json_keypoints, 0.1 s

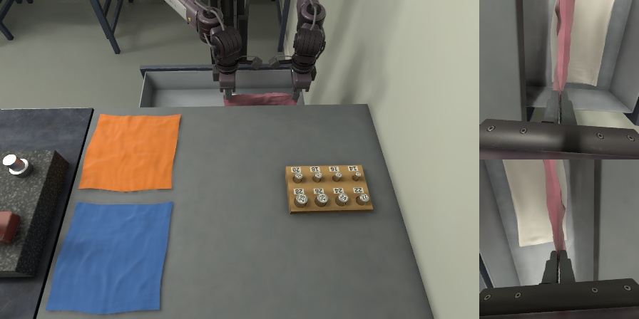R 316 31 888, 0 0 -100, 100 6 0, 2. L 301 250 887, 0 0 -100, -100 -7 0, 2. Base. Camera 974 97 1626, -49 -2 -87, -5 100 1
{"right": {"points": [316.0, 30.6, 1008.0, 304.6, 29.9, 888.0, 327.0, 31.3, 888.0]}, "left": {"points": [301.4, 250.6, 1007.5, 289.9, 249.5, 887.5, 312.3, 251.0, 887.4]}, "base": [0.0, 0.0, 0.000]}

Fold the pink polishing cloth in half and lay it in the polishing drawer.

{"right": {"points": [303.5, 29.8, 998.9, 292.7, 29.0, 878.9, 313.8, 30.3, 878.9]}, "left": {"points": [288.6, 250.1, 998.9, 278.4, 249.2, 878.9, 298.4, 250.5, 878.9]}, "base": [0.1, 0.1, 0.000]}
